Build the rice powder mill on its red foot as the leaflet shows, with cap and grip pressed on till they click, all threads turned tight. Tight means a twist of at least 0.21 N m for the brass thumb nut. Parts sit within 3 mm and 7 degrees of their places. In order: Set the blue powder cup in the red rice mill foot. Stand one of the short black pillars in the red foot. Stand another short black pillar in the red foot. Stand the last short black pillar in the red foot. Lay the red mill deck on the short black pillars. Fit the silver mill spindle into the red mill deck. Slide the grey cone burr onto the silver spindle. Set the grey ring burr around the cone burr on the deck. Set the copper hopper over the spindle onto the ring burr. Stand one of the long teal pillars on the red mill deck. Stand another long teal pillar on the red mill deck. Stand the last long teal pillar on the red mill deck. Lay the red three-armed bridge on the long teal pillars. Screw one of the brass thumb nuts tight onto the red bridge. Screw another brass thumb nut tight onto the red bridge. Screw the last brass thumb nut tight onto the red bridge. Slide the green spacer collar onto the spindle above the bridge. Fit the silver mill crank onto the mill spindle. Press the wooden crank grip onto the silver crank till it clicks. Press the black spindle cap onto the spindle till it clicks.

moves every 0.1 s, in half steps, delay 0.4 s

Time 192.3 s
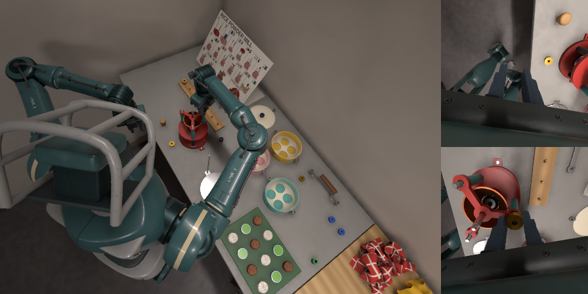C564 R497709395500600499563500578027e533647330 L429711369500600501595500531025e355653382

R500498500500396500500
R500500500500392500500
R500502500498392500500
R500500500498394498500
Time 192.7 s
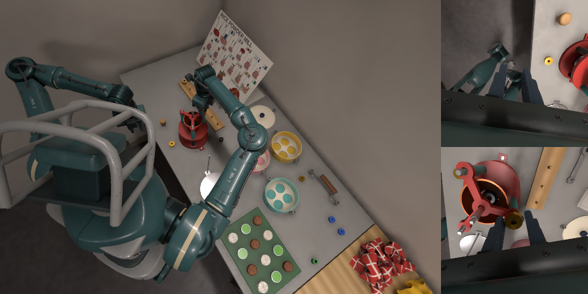C564 R498710395501600500531500595034e534649330 L429711369500600501595500531025e355653382

R500500500500394498500
R500500500500392500500
R500500500498392500500
R500500500498392500500
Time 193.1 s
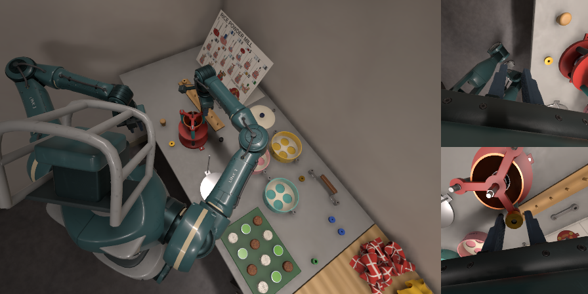C564 R498710395501600499455501589034e534651331 L429711369500600501595500531025e355653382

R498500500500392500500
R500500500500392500500
R500500500500394500500
R500500500498394500500
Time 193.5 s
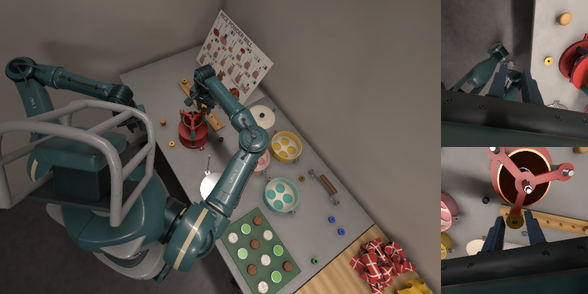C564 R498709395501600499405502530034e534652331 L429711369500600501595500531025e355653382

R500500500498392500500
R500500500498392500500e498496500
R500500500500392500500
R500500500500392500500
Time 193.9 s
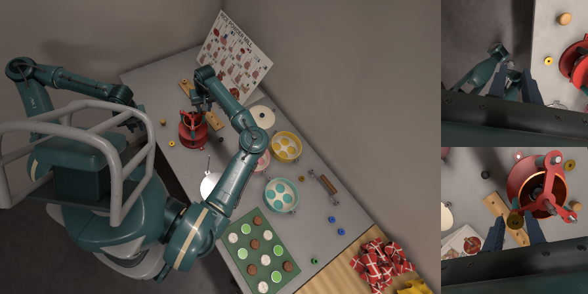C564 R498709395501600500411501454034e535654331 L429711369500600501595500531025e355653382

R500500500500392500500
R500500500498394500500
R500500500498394500500
R500500500500392500500
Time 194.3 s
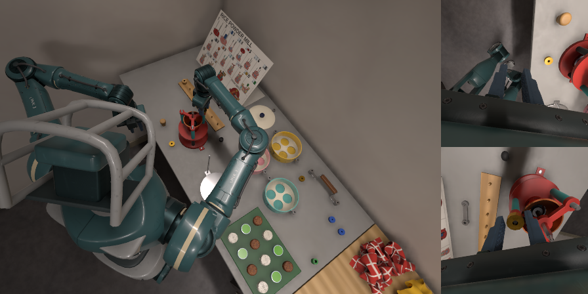C564 R498709395501600500471500404034e535654331 L429711369500600501595500531025e355653382

R500500500500392500500
R500500500500392498500
R498500500498392498500
R498500500498398500500
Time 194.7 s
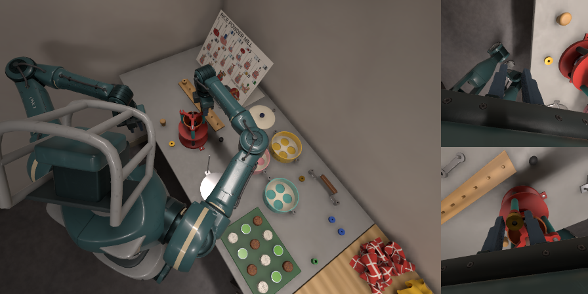C564 R498709395501600499547499412034e535655331 L429711369500600501595500531025e355653382

R500500500500422500500
R502500500500452500483
R500500500500490500500
R500500500500526500500
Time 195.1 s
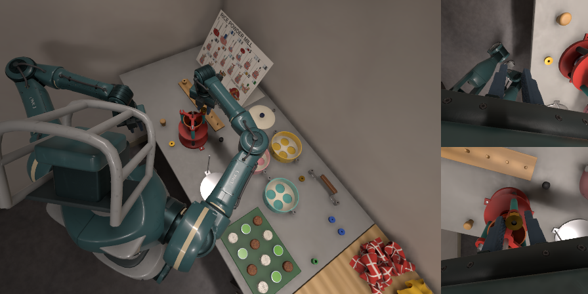C564 R497709395501600499596499472034e535656331 L429711369500600501595500531025e355653382

R502500500500566500500
R502500500500594500500
R502500500500606500500
R502500500502608500500
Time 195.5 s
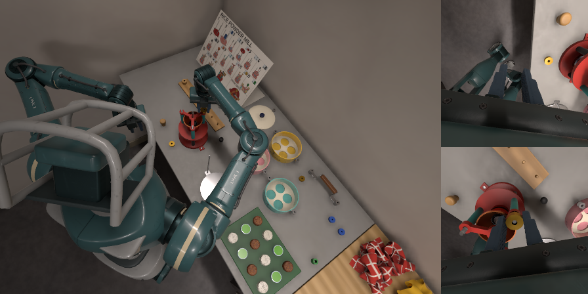C564 R497709395501600500600499497027e535656331 L429711369500600501595500531025e355653382

R500500500502608500500
R500500500500608500500
R500500502500608500500
R500500502502602500500e500488498
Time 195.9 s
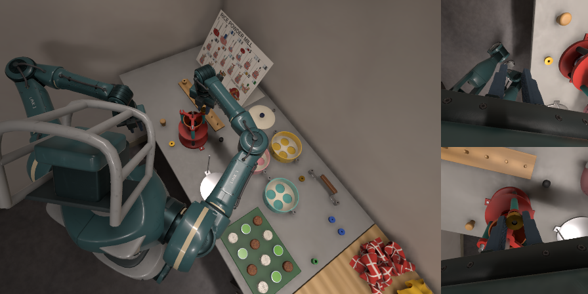C564 R498709395501600499576499435027e535656331 L429711369500600501595500531025e355653382

R500500502502578500500
R500500502502552500500
R500500502502538500500
R500500502502536500500
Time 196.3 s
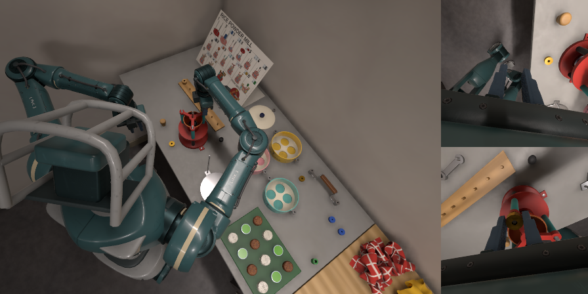C564 R498709395501600499507499400027e535655331 L429711368500600501595500531025e355653382

R500500502502536500500
R500500502502540500500
R500500502502564500500
R500500502502592500500
